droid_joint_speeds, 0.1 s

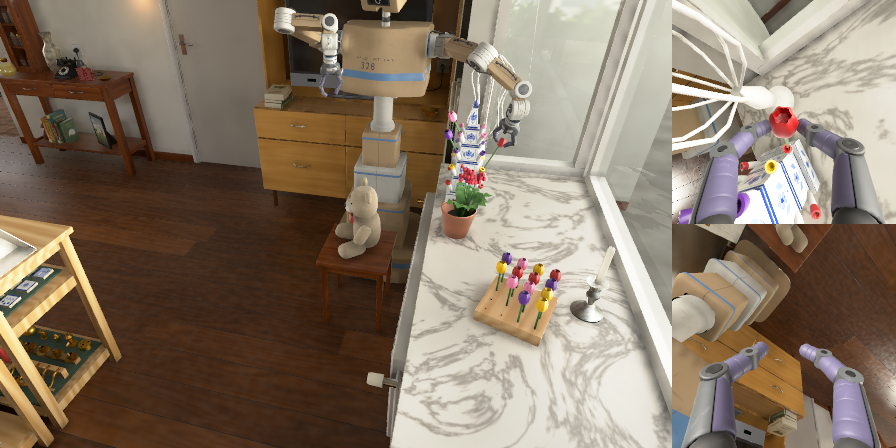R joints 120 30 -91 132 -84 37 -115, 245 -205 434, -15 -5 -99, 62 -78 -5, 36, tips 0 -27 146, 0 26 147. L joints 99 29 131 70 48 52 47, 214 583 247, -49 -12 -86, 38 86 -34, 26, tips 0 21 145, 0 -21 147. Torso joints 576. Base. Camera 2230 386 1110, -79 -23 -56, -27 96 -2

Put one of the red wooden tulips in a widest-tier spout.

[0.00, 0.00, 0.00, 0.00, 0.00, 0.00, 0.00, 0.72, 0.000, 0.000, 0.000, 0.000, 0.000, 0.000, 0.01, -0.02, -0.01, 0.02, 0.00, -0.01, 0.00, 0.91, 0.000, 0.000, 0.000, 0.000, 0.000, 0.000, 0.000, 0.000, 0.000, 0.00]
